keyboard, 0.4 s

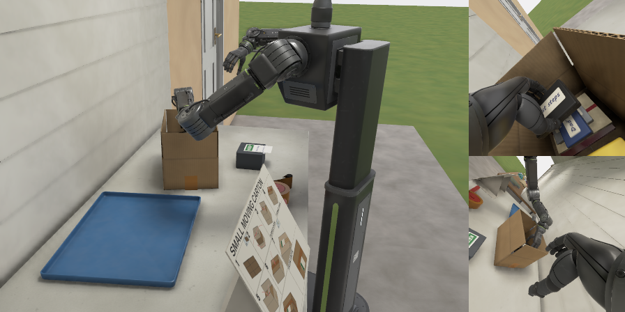R 4 393 1859, -32 93 -20, -46 -33 -82, 70, tips 13 -2 104, 17 80 105, 4 81 105, -10 82 102, -23 82 89. L -170 591 1611, 5 100 0, 10 -1 -99, 60, tips 13 -12 104, 18 -84 104, 3 -85 105, -11 -80 102, -23 -79 90. Base. Camera 746, 1 40 92, 100 -1 0

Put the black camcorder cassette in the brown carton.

L> d1 f22 x15 thumb -1 0 1 ring 1 1 0
